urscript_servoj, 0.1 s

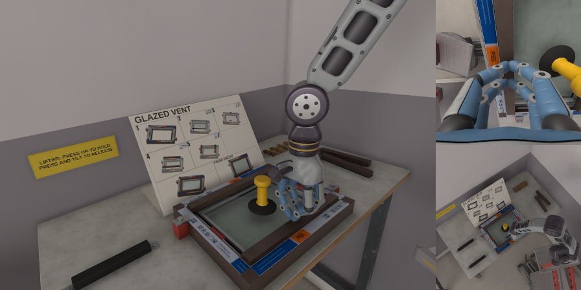R joints -57 27 124 0 29 35, 509 371 76, 0 0 -100, 92 38 0, 0, tips 18 -3 145, 18 6 146, -18 5 146, -18 -5 146. Torso joints 445. Base. Camera 107 626 429, 91 -18 -37, -22 -97 -6
servoj([-0.9918, 0.4630, 2.1705, -0.0066, 0.5080, 0.6054])
rq_move(255)
set_thumb([0.018, -0.003, 0.145])
set_index([0.018, 0.006, 0.146])
set_middle([-0.018, 0.005, 0.146])
set_ring([-0.018, -0.005, 0.146])
set_torso([0.445])
set_base([0.000, 0.000, 0.0000])

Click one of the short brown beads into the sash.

servoj([-0.9079, 0.4156, 2.2015, -0.0056, 0.5249, 0.7212])
rq_move(199)
set_thumb([0.018, -0.026, 0.146])
set_index([0.018, 0.030, 0.147])
set_middle([-0.018, 0.031, 0.147])
set_ring([-0.018, -0.030, 0.147])
